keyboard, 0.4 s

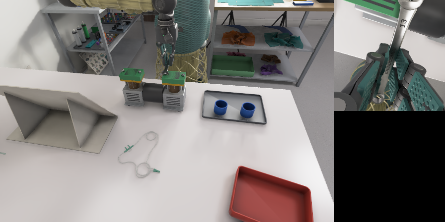R -16 428 744, 1 100 0, -98 1 19, 13. Base. Camera 603, -4 71 71, 100 5 0

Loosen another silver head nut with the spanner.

> a21 q13 x13
